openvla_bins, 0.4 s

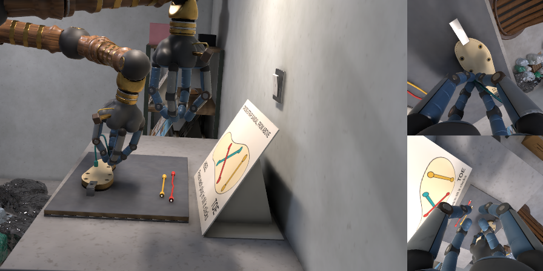R -61 -54 1056, -7 97 23, -97 -12 19, 30, tips 0 -25 179, 25 0 179, 0 25 179, -25 0 179. L -265 64 1289, -29 89 35, -92 -16 -36, 7, tips 0 13 179, 13 0 179, 0 -13 180, -13 0 180. Camera 468, 7 -97 -23

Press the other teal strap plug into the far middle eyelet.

128 128 128 128 128 128 39 128 128 128 128 128 128 128 128 128 128 128 128 122 130 129 124 137 130 0 128 128 128 128 128 128 128 128 128 128 128 128
